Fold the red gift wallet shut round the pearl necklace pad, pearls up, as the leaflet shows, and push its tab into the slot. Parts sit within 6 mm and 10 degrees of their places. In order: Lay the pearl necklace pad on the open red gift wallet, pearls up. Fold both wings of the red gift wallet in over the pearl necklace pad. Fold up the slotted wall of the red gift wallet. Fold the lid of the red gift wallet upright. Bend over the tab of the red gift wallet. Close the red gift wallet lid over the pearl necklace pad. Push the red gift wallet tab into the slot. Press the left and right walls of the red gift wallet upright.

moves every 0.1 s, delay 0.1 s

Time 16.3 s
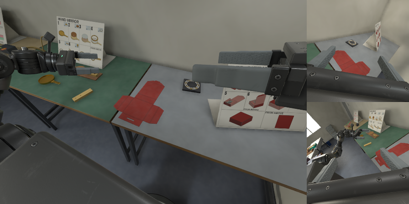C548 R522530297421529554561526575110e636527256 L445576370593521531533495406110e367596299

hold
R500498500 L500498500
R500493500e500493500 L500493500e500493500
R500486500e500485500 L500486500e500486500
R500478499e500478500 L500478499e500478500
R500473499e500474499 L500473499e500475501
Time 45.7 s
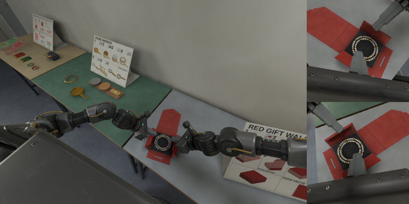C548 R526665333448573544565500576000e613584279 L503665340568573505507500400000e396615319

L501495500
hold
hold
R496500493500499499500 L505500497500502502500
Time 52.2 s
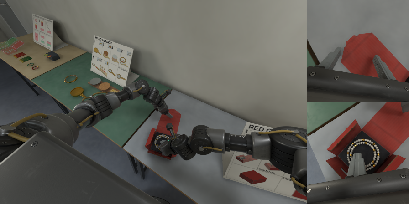C548 R512674332469582548584500554000e592592286 L527679388553584512528497404082e443611341

R501512503500505500500 L499508501
R501509502 L500505500
R501506500
hold
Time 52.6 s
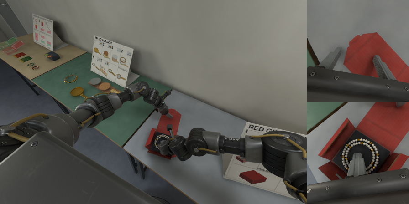C548 R513678334472582550587500549000e591595286 L527681389553584514528498404082e443612340

hold
hold
L500501501499500500503
L500501500499500500503
L502501495500500500503
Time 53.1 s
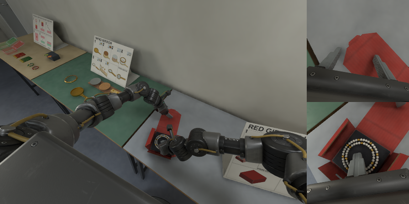C548 R513678334472582550587500549000e591595286 L527681389553584513528497404083e444612341

L503501491500500500500e497508494
Re498498502 L503500489
L502499492
L500496497499501500500
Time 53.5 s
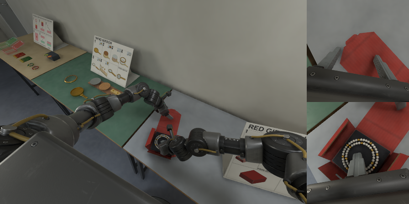C548 R513678334472582550587500549000e591594287 L528681386553584514528497404086e442614339

L500493500498501500500
L500495503497502499497
L500500506
L500504503
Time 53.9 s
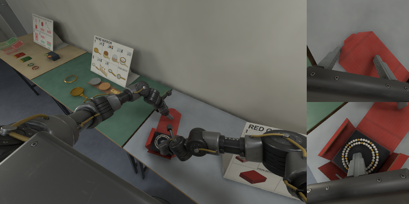C548 R513678334472582550587500549000e591594287 L527679386554584511527495404085e443612340

L501503498
L500501495499500500500
L499498497
L499495497
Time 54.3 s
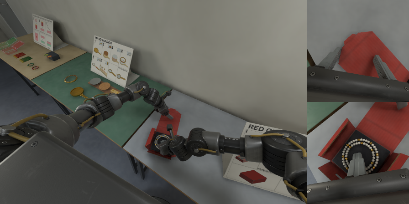C548 R513678334472582550587500549000e590594286 L527680386554583510527495404084e443612340

L499492497
L499486496
L499482495
L498479493
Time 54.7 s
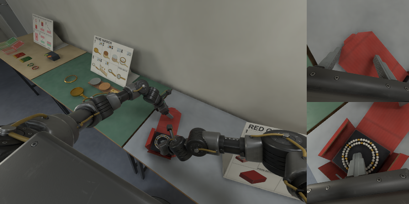C548 R513678333471582550587500549000e590594286 L527676385554583510527495404084e441611341

L498478491
L496478489500503500500
L495478487500506499500
L493478485500508499500
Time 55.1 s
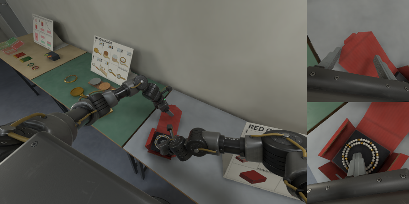C548 R513678333472582550587500549000e590594286 L526667383554583511525496403084e437609342

L492479482499508499500
L491479480499509499500
L490480478500510499496
L489481476500512498500
